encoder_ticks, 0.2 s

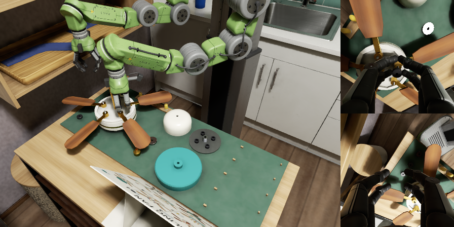R joints 4 2 87 23 122 146 -26, 554 -228 173, 0 1 -100, -81 59 0, 31, tips 19 -24 146, 18 23 147, -18 24 146, -18 -23 147. L joints -19 8 59 49 112 157 15, 540 44 128, 0 0 -100, 43 90 0, 0, tips 19 8 146, 18 -5 146, -18 -19 146, -18 18 146. Torso joints 731. Base. Camera 812 760 786, -41 -59 -69, -81 59 -3
2092,2076,3039,2305,3431,3713,1748,31,19,-24,146,18,23,147,-18,24,146,-18,-23,147,1837,2140,2721,2605,3321,3835,2222,0,19,8,146,18,-5,146,-18,-19,146,-18,18,146,731,0,0,2048

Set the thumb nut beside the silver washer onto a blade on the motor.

2092,2076,3039,2305,3431,3713,1749,31,19,-24,146,18,23,147,-18,24,146,-18,-23,146,1839,2137,2709,2617,3329,3827,2227,0,19,6,145,18,-1,144,-18,-14,145,-18,14,145,731,0,0,2048
